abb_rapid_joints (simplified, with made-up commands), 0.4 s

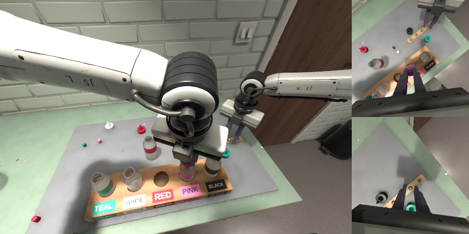R joints 104 55 -119 101 -85 72 -86, 458 -303 26, 0 -1 -100, -77 -64 1, 25. L joints 113 3 -96 110 -82 75 -103, 329 -81 152, 18 -10 -98, -50 -86 0, 17. Torso joints 334. Base. Camera 151 -15 489, 71 -13 -69, -18 -98 0
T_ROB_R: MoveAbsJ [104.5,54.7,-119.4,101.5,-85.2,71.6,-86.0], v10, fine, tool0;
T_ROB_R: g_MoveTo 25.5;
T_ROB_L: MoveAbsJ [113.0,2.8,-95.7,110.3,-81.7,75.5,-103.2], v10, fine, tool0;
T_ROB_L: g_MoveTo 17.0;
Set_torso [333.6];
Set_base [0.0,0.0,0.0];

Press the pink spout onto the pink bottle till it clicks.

T_ROB_R: MoveAbsJ [104.4,54.7,-119.4,101.6,-85.3,71.6,-85.9], v10, fine, tool0;
T_ROB_L: MoveAbsJ [108.9,-0.6,-95.4,97.7,-72.5,81.7,-113.9], v150, fine, tool0;
T_ROB_L: g_MoveTo 0.1;
